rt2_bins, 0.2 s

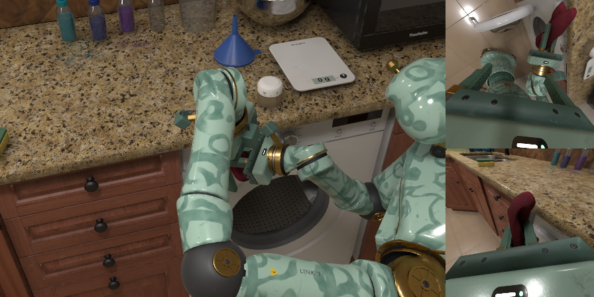R 583 -20 912, 95 6 -30, 14 -96 25, 17. L 481 101 1049, -7 -31 -95, 9 -95 30, 110. Camera 141 804 1803, 35 -64 -68, -88 -48 0

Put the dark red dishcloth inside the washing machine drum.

0 128 128 113 128 128 128 236 128 128 113 128 128 128 0
